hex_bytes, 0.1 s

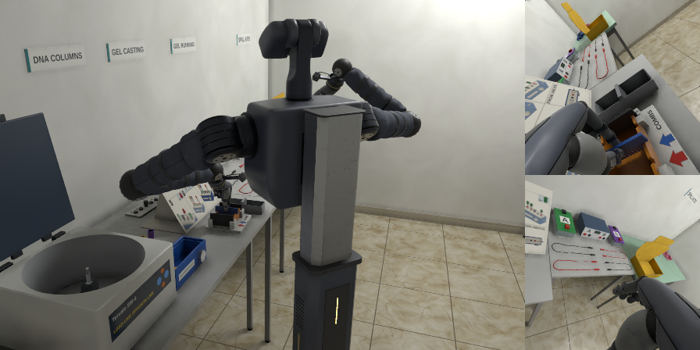R 232 358 1738, 0 100 0, -46 0 89, 96, tips 15 -12 123, 21 106 124, 4 106 125, -13 107 122, -28 104 102. L -137 677 1559, 1 100 8, -17 8 -98, 0, tips 15 -37 124, 17 -52 126, 6 -45 63, -10 -43 56, -22 -42 51. Base. Camera 750, 0 33 94, 100 0 0

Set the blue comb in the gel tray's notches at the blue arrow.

8008008008008008000008008008008008008008008008008008008008008008007FE80281C8048077FEFFF800800800800800800800800800800800800800800800800800800
